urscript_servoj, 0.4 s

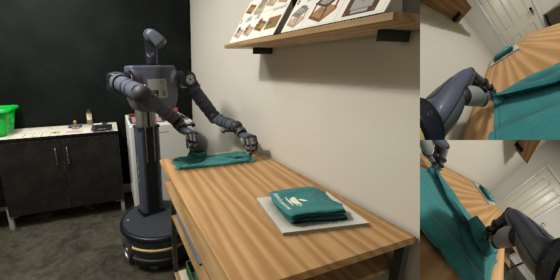R joints 84 -1 -127 111 -164 99 -59, 464 39 882, 46 -11 -88, 88 15 44, 0, tips 14 39 124, 22 48 125, 3 48 126, -12 47 121, -28 49 109. L joints 4 37 -11 95 40 -20 -1, 601 313 848, 53 -14 -83, -82 16 -55, 0, tips 14 -46 123, 22 -53 127, 1 -50 126, -12 -47 122, -28 -49 109. Torso joints 726. Base. Camera 1651 -671 1300, -80 55 -26, 57 82 -1
servoj([1.4637, -0.0130, -2.2227, 1.9334, -2.8617, 1.7197, -1.0359]) # right
rq_move(255) # right
set_thumb([0.014, 0.039, 0.124]) # right
set_index([0.022, 0.048, 0.125]) # right
set_middle([0.003, 0.048, 0.126]) # right
set_ring([-0.012, 0.047, 0.121]) # right
set_little([-0.028, 0.049, 0.109]) # right
servoj([0.0701, 0.6518, -0.1950, 1.6534, 0.6947, -0.3575, -0.0147]) # left
rq_move(255) # left
set_thumb([0.014, -0.046, 0.123]) # left
set_index([0.022, -0.053, 0.127]) # left
set_middle([0.001, -0.050, 0.126]) # left
set_ring([-0.012, -0.047, 0.122]) # left
set_little([-0.028, -0.049, 0.109]) # left
set_torso([0.726])
set_base([0.000, 0.000, 0.0000])

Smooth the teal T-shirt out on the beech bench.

servoj([1.4401, -0.1102, -2.3321, 1.8745, -2.8634, 1.7551, -0.9313]) # right
set_thumb([0.020, 0.078, 0.102]) # right
set_index([0.018, 0.026, 0.114]) # right
set_middle([0.006, 0.035, 0.119]) # right
servoj([0.0420, 0.6585, -0.2143, 1.6268, 0.7177, -0.2414, -0.0392]) # left
set_thumb([0.020, -0.081, 0.101]) # left
set_index([0.019, -0.028, 0.114]) # left
set_middle([0.005, -0.038, 0.119]) # left
set_ring([-0.012, -0.048, 0.122]) # left
set_little([-0.028, -0.050, 0.109]) # left
set_base([0.000, 0.000, 0.0003])
